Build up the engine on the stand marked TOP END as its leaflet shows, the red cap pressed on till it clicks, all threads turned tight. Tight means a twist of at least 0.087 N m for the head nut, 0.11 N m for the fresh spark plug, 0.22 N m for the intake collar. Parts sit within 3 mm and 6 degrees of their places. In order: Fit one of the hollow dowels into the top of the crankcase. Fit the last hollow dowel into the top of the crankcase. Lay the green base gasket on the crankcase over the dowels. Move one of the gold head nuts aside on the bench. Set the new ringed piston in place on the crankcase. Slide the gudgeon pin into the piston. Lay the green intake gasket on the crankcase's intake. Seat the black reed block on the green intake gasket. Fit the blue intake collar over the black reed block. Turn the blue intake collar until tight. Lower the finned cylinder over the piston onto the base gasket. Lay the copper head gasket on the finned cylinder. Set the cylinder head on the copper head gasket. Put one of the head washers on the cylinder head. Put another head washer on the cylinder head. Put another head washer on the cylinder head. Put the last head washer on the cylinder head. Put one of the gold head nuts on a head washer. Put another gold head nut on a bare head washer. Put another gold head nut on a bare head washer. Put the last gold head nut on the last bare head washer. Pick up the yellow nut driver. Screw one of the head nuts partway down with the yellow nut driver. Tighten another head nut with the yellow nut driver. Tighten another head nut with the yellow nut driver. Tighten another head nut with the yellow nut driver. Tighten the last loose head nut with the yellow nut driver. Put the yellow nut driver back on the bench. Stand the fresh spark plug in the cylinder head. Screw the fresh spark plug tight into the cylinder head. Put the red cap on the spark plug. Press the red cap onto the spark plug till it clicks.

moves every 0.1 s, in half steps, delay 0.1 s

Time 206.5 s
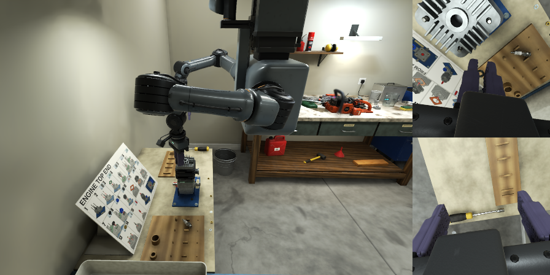C528 R461622538500597474400500502094e522541596 L469636444500600500555500417011e467538375

L497500538500512500500
L498500517
hold
L500500500
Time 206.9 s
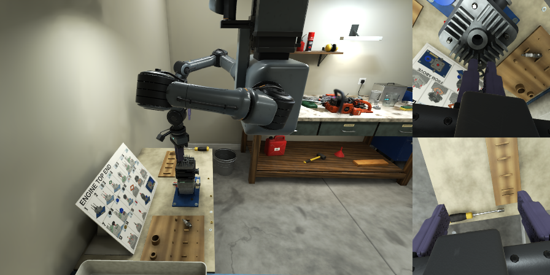C528 R461622538500597474400500502094e522541596 L469636451500600500549500413011e466538385

hold
L500502500
L500508500
L500514500
L500514500
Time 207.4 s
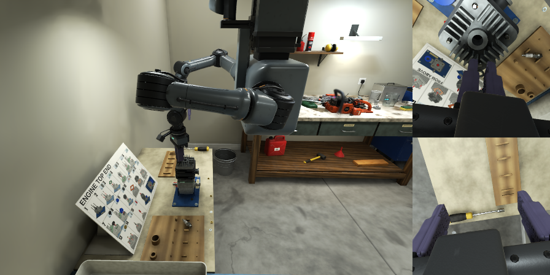C528 R461622538500597474400500502094e522541596 L469637451500600500549500413011e465538385

L500514500
hold
hold
L500500500501502501500
